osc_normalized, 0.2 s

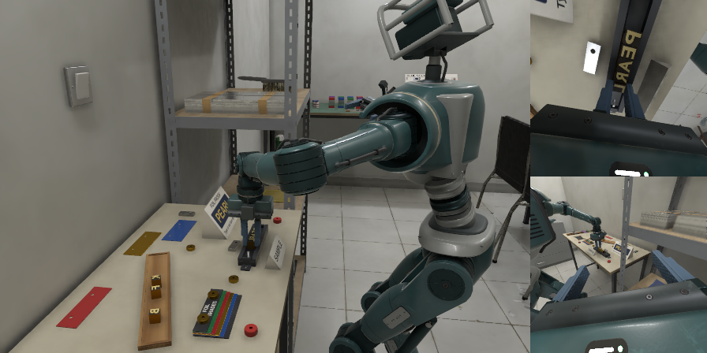R 331 -311 286, 30 95 -7, 93 -28 26, 110. L 361 356 40, 0 1 -100, -91 -41 0, 20. Base. Camera -199 1143 534, 52 -79 -31, -84 -55 -1

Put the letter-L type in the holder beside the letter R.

[0.000, 0.000, 0.000, 0.000, 0.000, 0.000, -1.00, 0.001, 0.000, -0.027, 0.000, 0.000, 0.000, 0.81, 0.000, 0.000, 0.000]
